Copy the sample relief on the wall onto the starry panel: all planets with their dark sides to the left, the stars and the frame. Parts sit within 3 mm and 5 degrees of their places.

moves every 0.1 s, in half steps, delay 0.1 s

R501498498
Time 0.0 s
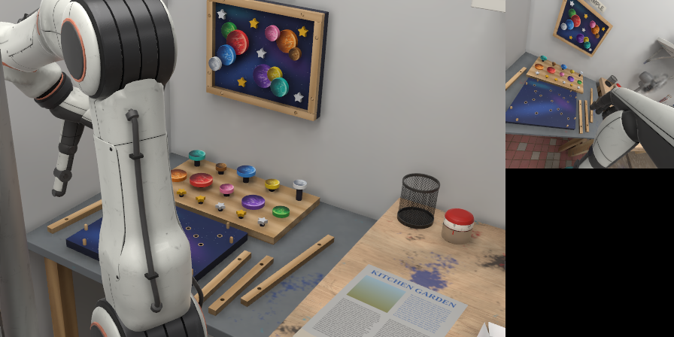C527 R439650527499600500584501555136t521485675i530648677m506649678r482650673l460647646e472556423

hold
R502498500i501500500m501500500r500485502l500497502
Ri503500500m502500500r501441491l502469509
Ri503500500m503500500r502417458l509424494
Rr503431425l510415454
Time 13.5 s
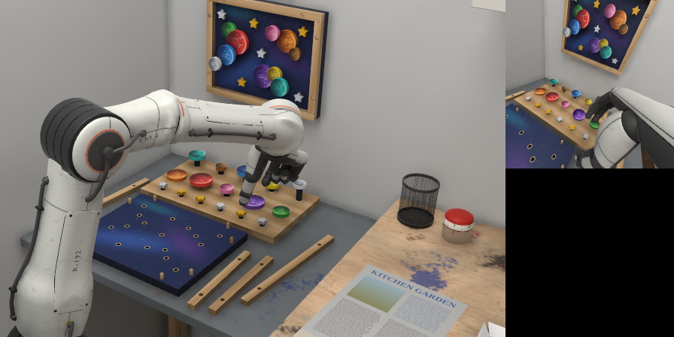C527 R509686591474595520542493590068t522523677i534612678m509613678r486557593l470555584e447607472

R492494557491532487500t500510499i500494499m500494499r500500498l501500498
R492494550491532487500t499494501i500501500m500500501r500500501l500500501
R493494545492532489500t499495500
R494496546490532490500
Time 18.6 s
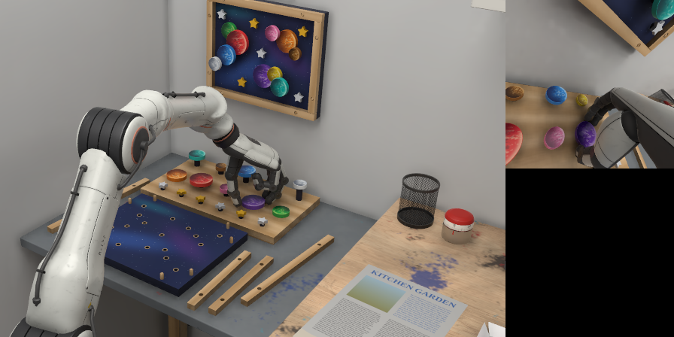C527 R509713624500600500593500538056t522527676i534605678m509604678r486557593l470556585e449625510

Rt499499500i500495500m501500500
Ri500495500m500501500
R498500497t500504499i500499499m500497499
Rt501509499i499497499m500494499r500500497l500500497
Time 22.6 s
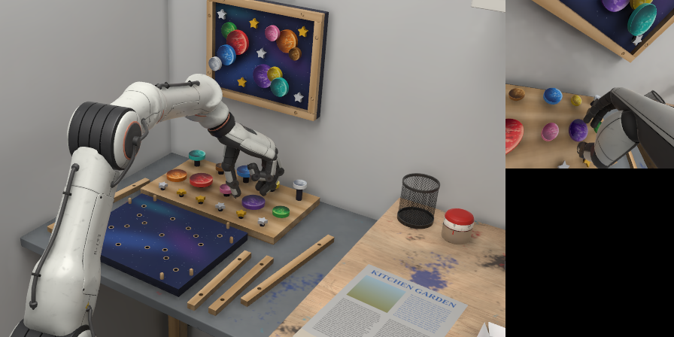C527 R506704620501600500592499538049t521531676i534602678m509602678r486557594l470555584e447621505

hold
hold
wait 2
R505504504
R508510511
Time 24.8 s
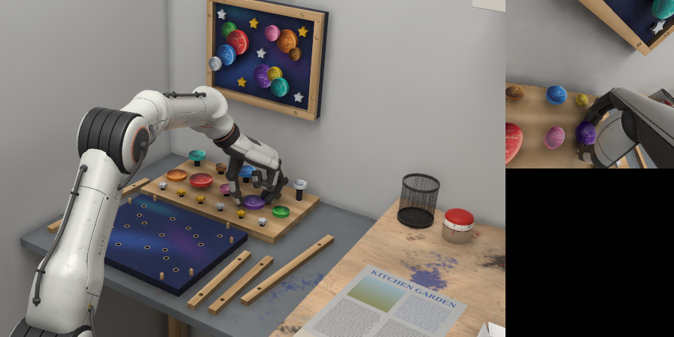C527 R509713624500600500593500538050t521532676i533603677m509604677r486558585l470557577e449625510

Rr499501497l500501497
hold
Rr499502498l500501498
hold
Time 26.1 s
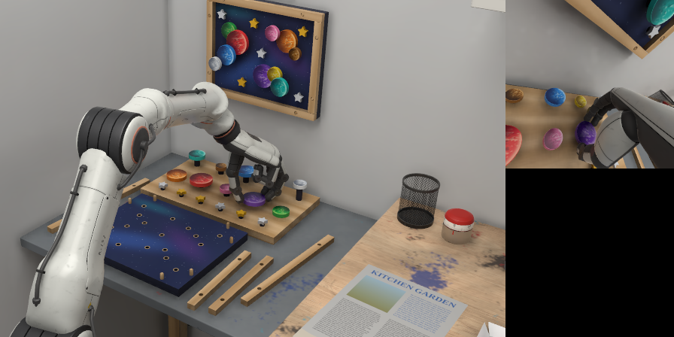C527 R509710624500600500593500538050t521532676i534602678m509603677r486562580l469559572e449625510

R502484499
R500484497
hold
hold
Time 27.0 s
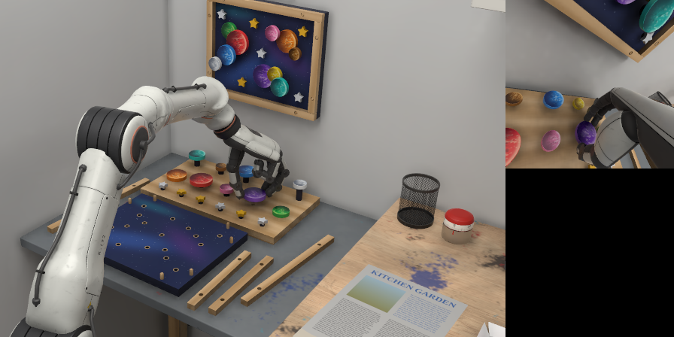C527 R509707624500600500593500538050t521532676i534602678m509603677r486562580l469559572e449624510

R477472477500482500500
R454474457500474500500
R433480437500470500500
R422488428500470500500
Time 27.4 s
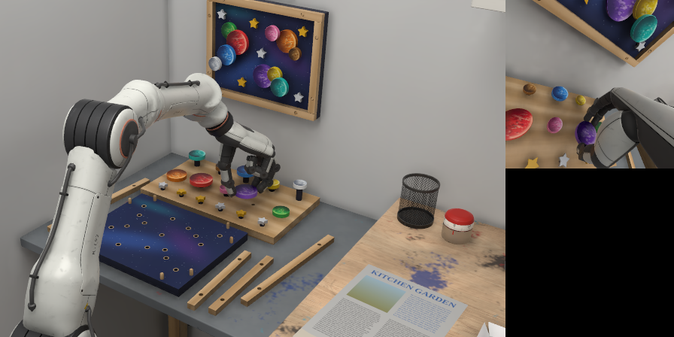C527 R502702618500600500586500551050t521532676i534602678m509603677r486562580l469559572e446618502

R420494427501470502500
R419500425500470503500
R419498425500470503500
R420498427498470504500
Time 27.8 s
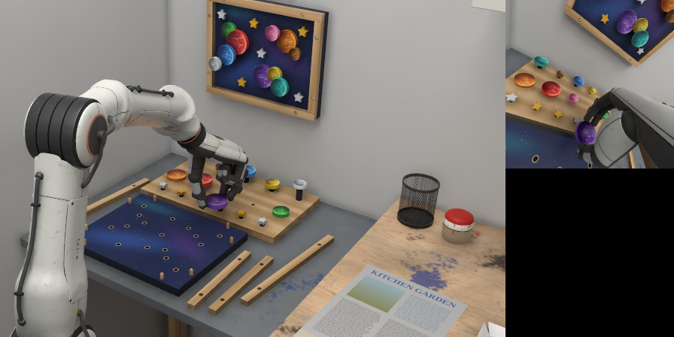C527 R482701600501600501570498571050t521532676i534602678m509603677r486562580l469559572e437607477

R422498428497472502500
R423502430497474502500
R426506435498474504500
R430510437498476504500
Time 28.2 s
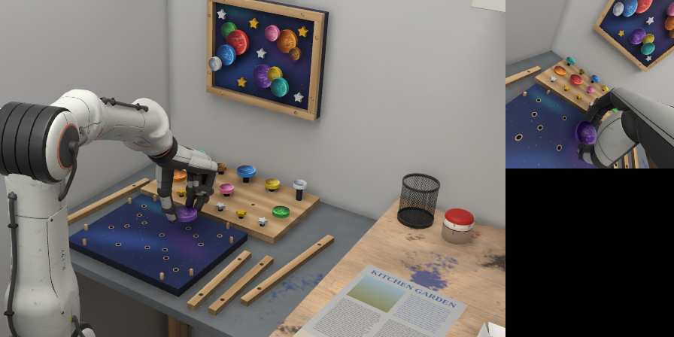C527 R467702587501600501556499583050t521532676i534602678m509603677r486562580l469559572e433604463

R436514442498478504500
R446518452500482503500
R456520460498488501500
R469516470497492502500t502512498i498494499
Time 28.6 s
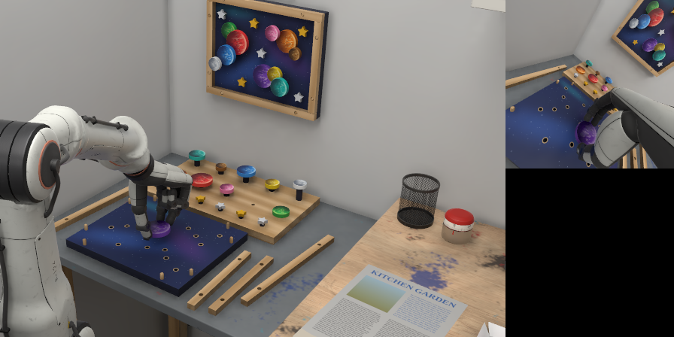C527 R454705576501600501543498590050t521532676i534602678m509603677r486562580l469559572e430604448

R481510484
R493506493500498503500
hold
hold
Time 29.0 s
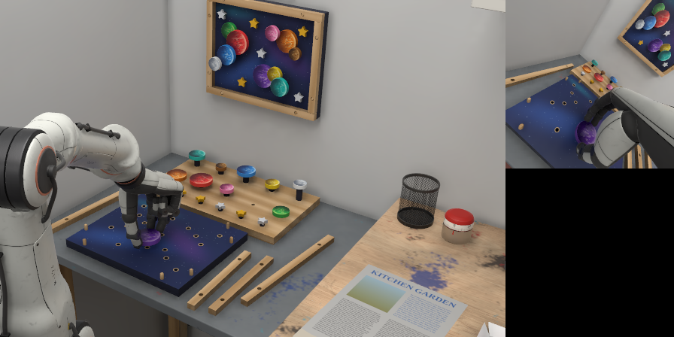C527 R451708572501600501540499592050t522532676i533603678m509603677r486562580l469559572e430605445

R500498500498500501500
hold
hold
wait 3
R501500502
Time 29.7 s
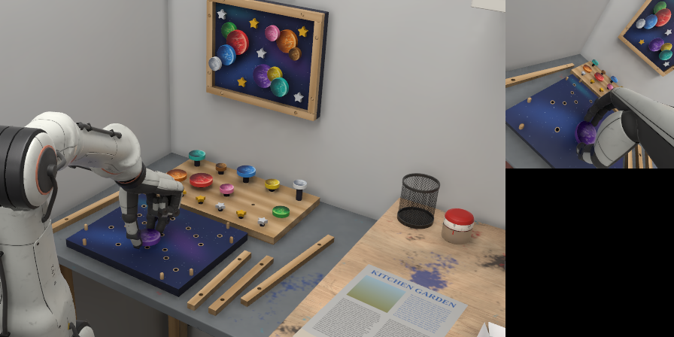C527 R451708573500600500540500592050t522532676i533603678m509603677r486562580l469559572e430605445

hold
hold
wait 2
R499502498
R498504497t500512498m500497500
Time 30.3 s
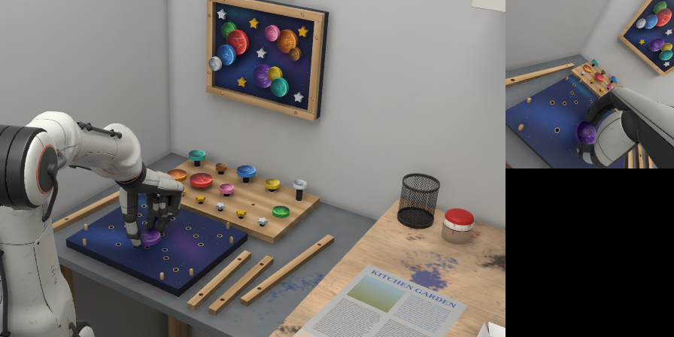C527 R451708573500600500540500592050t522532676i533603678m509603677r486562580l469559572e430605445

R499506498
R502504499
R500504497
R500504497
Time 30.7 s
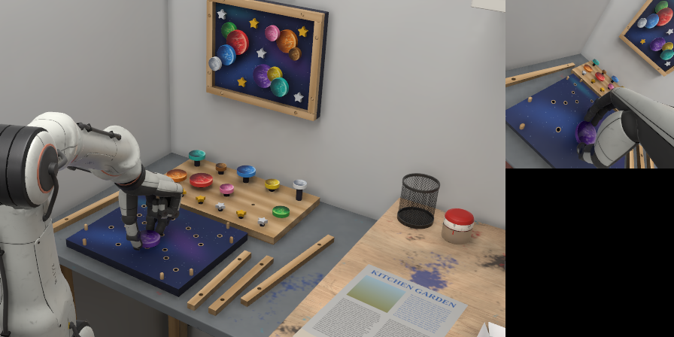C527 R450709573500600500540500592050t521533676i533603678m509604678r486562580l469559572e430605446

R502504499
R502506499
R500506500
R500508500
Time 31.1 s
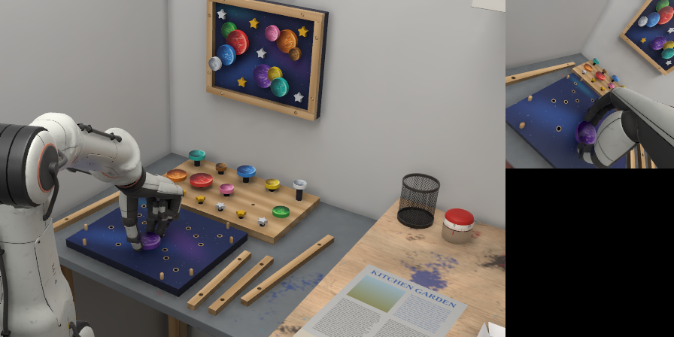C527 R450710573500600500540500592050t521533676i533603678m509604678r486562580l469559572e430604446

R502508499
R502508499
R502508499
hold
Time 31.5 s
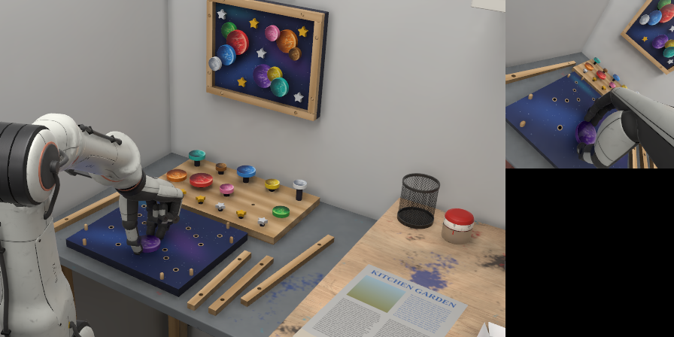C527 R450712573500600500540500592050t521532676i533603678m509604678r486562580l469559572e430604447

R500502500
R500500500
hold
hold
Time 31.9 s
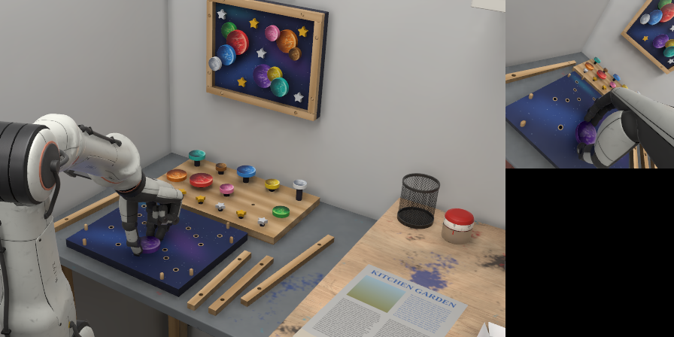C527 R450713573500600500540500592050t521532676i533603678m509604678r486562580l469559572e431604447

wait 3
Rt501506499i500496499m500498499
R502498499t500501500i500499500m500499500
Rt500499500i500501500m500501500
Rt500499500i500502500m500502500
Rt500498500i500502500m500503500
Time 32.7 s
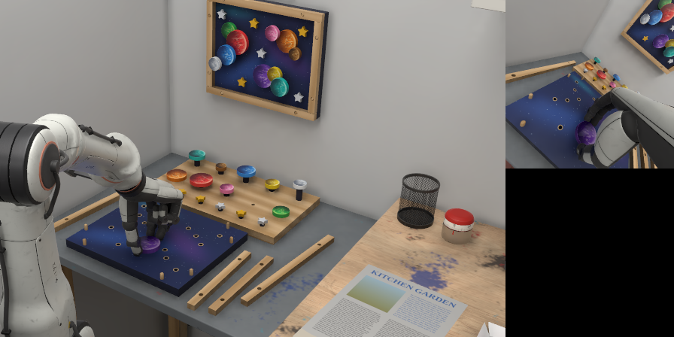C527 R450712573500600500540500592052t521531677i533604678m509605678r486562580l469559572e431604447

Rt500498500i500503500m500503500
Rt500497500m500501500
Rr500499502l500499502
Rt500496500i500502500m500501500r500497505l500498505
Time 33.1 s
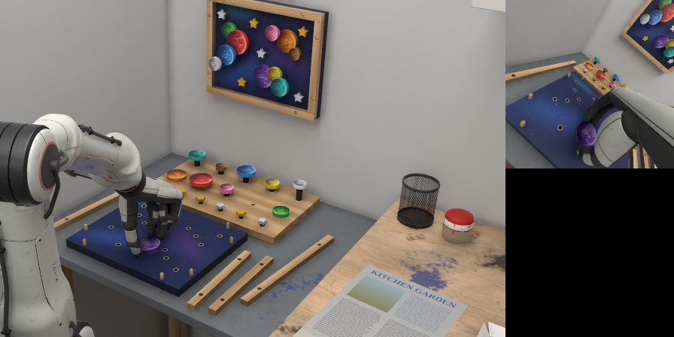C527 R450712573500600500540500592058t521528676i533607678m509607678r486561580l469559572e431604447

Rr500497509l501497508
Rr500499506l500499506
Rr500500505l501500503
R500496500r500500503l501500502
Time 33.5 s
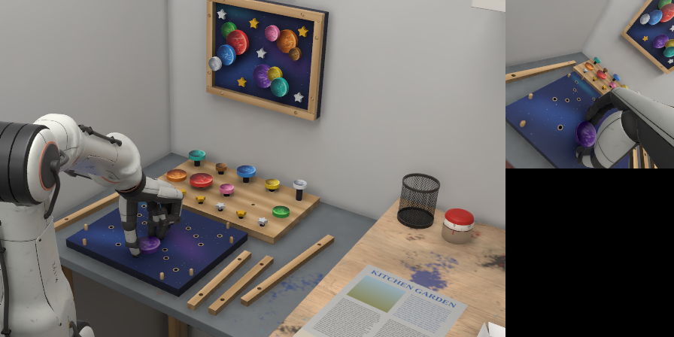C527 R450712573500600500540500592062t521525676i533609678m509608678r486558588l469556579e431604447

R500490500r500500503l501500502
R500484497r500500503l500500502
R500478497r500499502l500500503
R501476509r500499502
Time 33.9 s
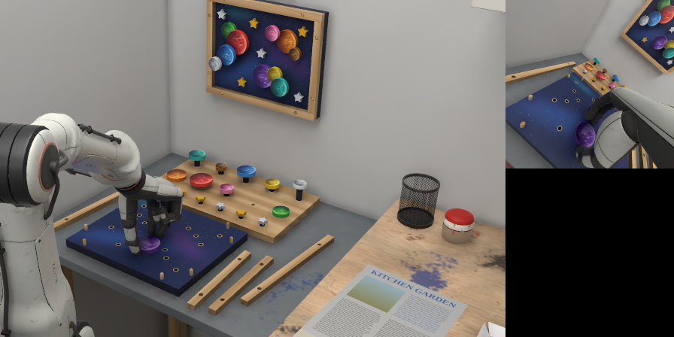C527 R450711573500600500540500592062t521525676i533609678m509608678r486559592l469556582e430604446

R504474529
R506476553500502500500l501499501
R507472576500504500500
R509472592500506500500t501502500i500498500m500499500
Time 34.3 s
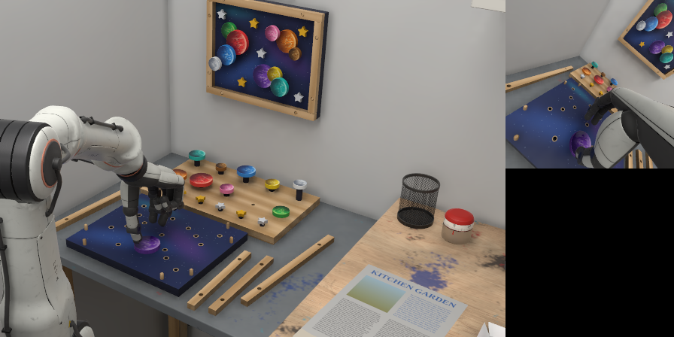C527 R451705579500600500540500591062t521525676i533609678m509608678r486558593l469556584e431604451

R511476598500508500500t501506499i500496499m500497499r500500498l500500498
R511482601502510499500t500502500i500498500m500499500r500499500l500500499
R510486603504510499500t500499500r500500501l500500501
R510492603504510499500l500500501
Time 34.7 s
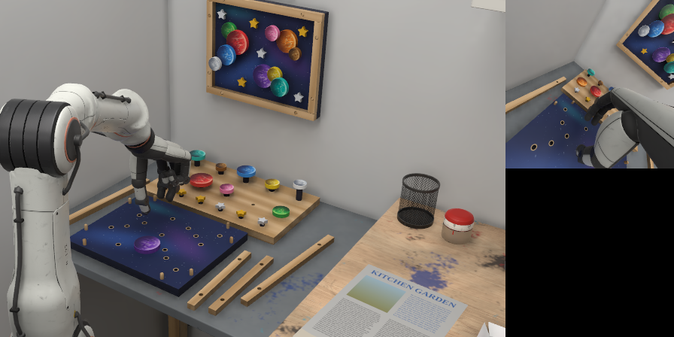C527 R453701600500600499546501589056t522529676i533606678m509606678r486557593l470555584e433605470

R511496601503510500500
R511498601502512499500
R511498601503512498500l501500500
R509500599504512499500
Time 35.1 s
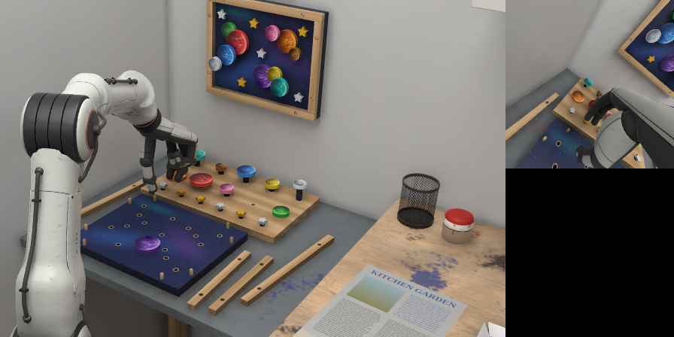C527 R454700622499600498553502585059t521526676i533606678m509607678r486557594l469555585e434612492

R510500596504512499500
R510504586503510498500
R508508570503510498500
R506510550504508499500
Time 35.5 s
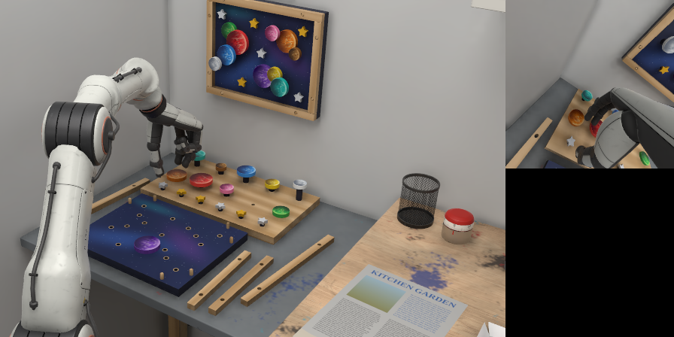C527 R456701643499600498560502580059t521526676i533606678m509607678r486557594l470555585e435624512

R503512528504506499500
R503510510
hold
hold
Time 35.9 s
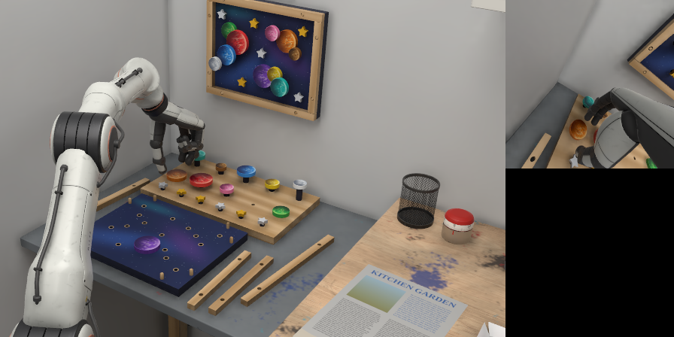C527 R457704651500600499563501577059t521526676i533606678m509607678r486557594l470555585e435631519

hold
hold
hold
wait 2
R501504504
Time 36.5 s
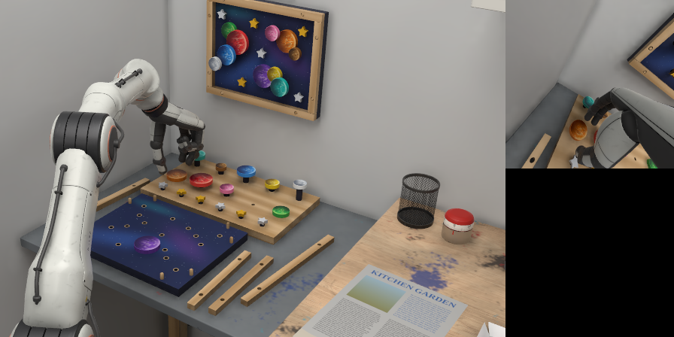C527 R457704651500600500563500577059t521526676i533606678m509607678r486557594l470555585e435630519

R501512512
R503520518
R504522519502502499500
R502526513
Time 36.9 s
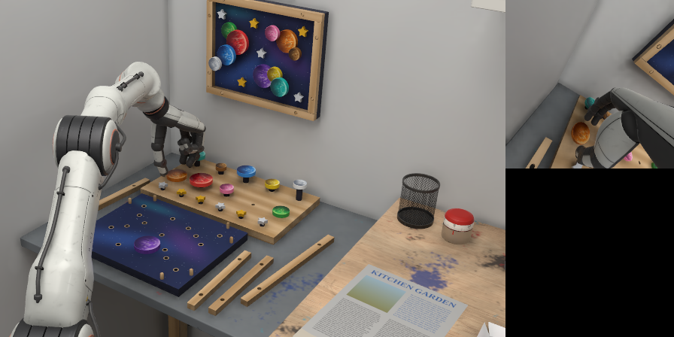C527 R457707654500600500564500577059t521526676i533606678m509607678r486557594l470555585e435633521

R500524503t500502501i500496500m500497500
R500516497t500502500i500498500m500499500
R500510497t500506499i500497499m500497499r500500498l500500498
R502504499t500503500i500498500m500497500r500499500l500501500
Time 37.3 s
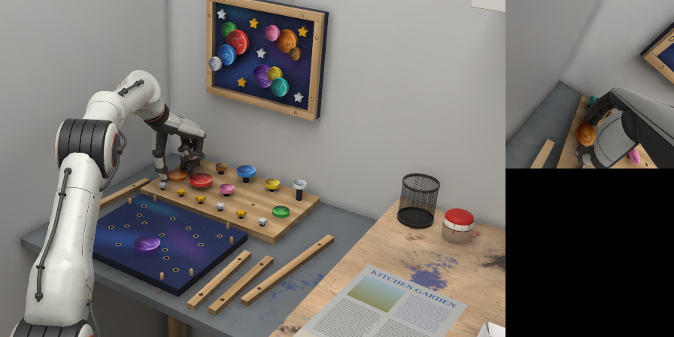C527 R458712655500600500564500577055t521528677i533604678m509605678r486557594l470555585e435636524

Rt500503500i500497500m500498500r500500499l500500499
R500498497t500499500i500499500r500500501l500500501
Rt500503500i500498500m500498500
Rt500508499i500496499m500496499r500501497l501500498
Rt501512498i500494499m500494498r500500496l501501496
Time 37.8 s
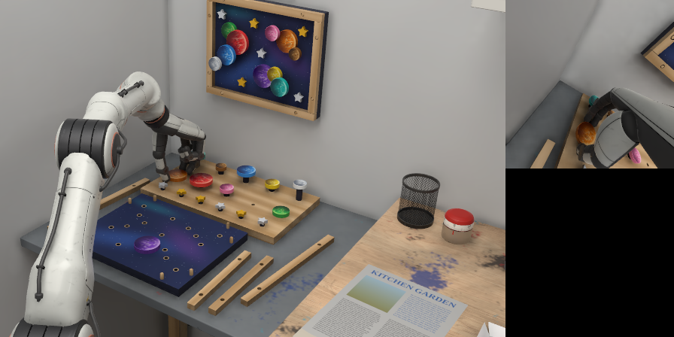C527 R458713656500600500564499577048t522532676i533601678m509602678r486557593l470556584e435636524

Rr500500496
Rt501511498i499494499m500494499r500500496l501501496
Rr500500496
Rr500500496l501501497
